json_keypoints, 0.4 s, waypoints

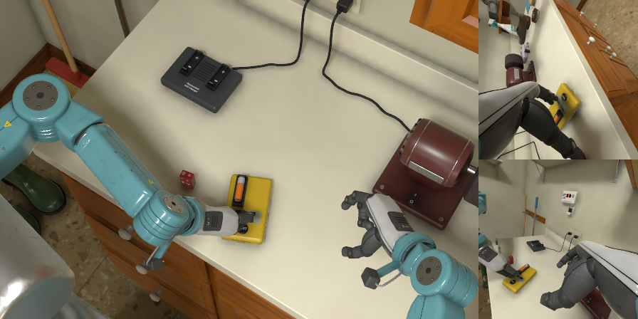R 475 -321 238, -13 50 -85, 85 51 17, 40, tips 15 9 124, 15 84 125, 6 43 75. L 424 -79 75, 34 42 -84, -51 84 21, 96, tips 16 12 123, 21 -104 125, 4 -107 126. Camera 38 -444 1308, 37 28 -89, 55 -83 -3
{"right": {"points": [491.4, -381.9, 340.0, 450.2, -336.6, 232.6, 500.7, -306.3, 242.6], "thumb": [14.9, 9.1, 124.2], "index": [15.1, 84.3, 125.2], "middle": [6.0, 43.4, 74.6]}, "left": {"points": [383.1, -129.3, 175.6, 394.6, -30.4, 87.0, 453.5, -127.3, 62.5], "thumb": [15.7, 12.2, 123.0], "index": [20.9, -104.5, 124.6], "middle": [3.9, -106.6, 125.6]}}

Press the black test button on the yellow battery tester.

{"right": {"points": [490.7, -382.3, 339.2, 449.4, -337.0, 231.8, 500.0, -306.6, 241.8], "thumb": [15.0, 8.9, 124.1], "index": [15.2, 84.7, 125.1], "middle": [5.7, 43.7, 73.9]}, "left": {"points": [384.7, -128.1, 155.7, 396.3, -29.3, 66.9, 455.2, -126.2, 42.6], "thumb": [14.6, 11.7, 123.4], "index": [20.8, -105.3, 124.7], "middle": [3.9, -106.8, 125.6]}}
